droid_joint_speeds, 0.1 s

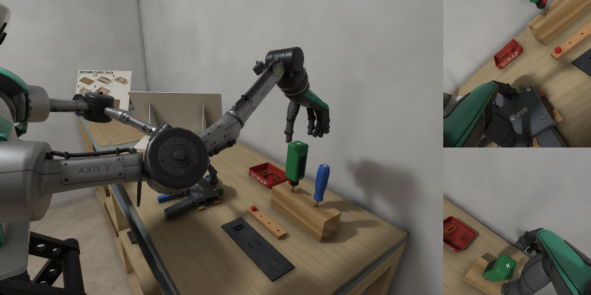R joints 84 15 -36 50 34 -82 15, 718 -198 265, 1 0 -100, 100 1 1, 74, tips 15 2 124, 21 91 125, 4 92 125, -12 92 122, -28 94 108. L joints 79 28 -90 102 39 -78 80, 514 13 52, 0 1 -100, -100 0 0, 76, tips 15 -2 125, 24 -92 126, 6 -93 125, -10 -43 55, -22 -42 51. Torso joints 280. Base. Camera 190 -629 508, 49 77 -40, 84 -53 0

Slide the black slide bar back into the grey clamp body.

[-0.01, 0.01, 0.00, 0.02, 0.00, -0.01, 0.01, 0.22, 0.000, 0.000, 0.000, 0.000, 0.000, 0.000, 0.000, 0.000, 0.000, 0.000, 0.000, 0.000, 0.000, 0.000, 0.000, 0.04, 0.03, 0.06, 0.04, 0.06, -0.05, -0.04, 0.36, 0.000, 0.000, 0.000, 0.000, 0.000, 0.000, 0.000, 0.000, 0.000, 0.000, 0.000, 0.000, 0.000, 0.000, 0.000, 0.000, 0.000, 0.000, 0.00]
